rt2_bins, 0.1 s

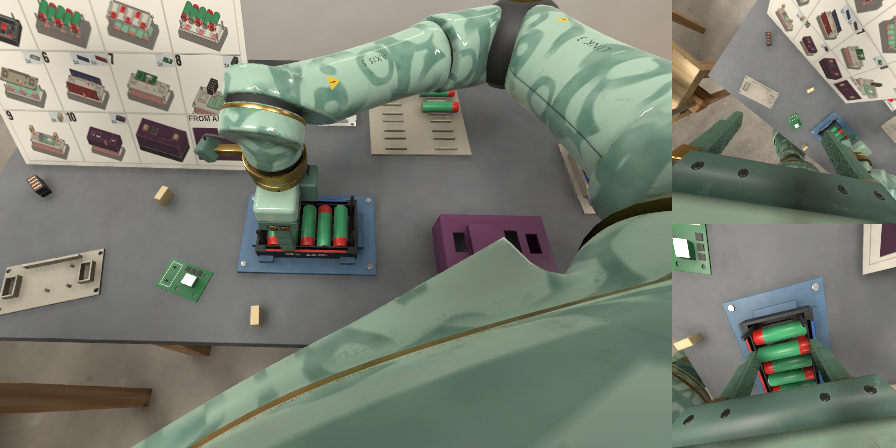R 354 -84 45, 0 1 -100, 86 -50 0, 69. L 492 174 318, 0 0 -100, 0 -100 0, 110. Base. Head -29 62. Camera 117 -31 471, 41 -23 -88, -48 -88 0

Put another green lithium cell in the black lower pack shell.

0 128 128 128 128 128 128 51 128 128 128 128 128 128 0 128 128 128 128 128
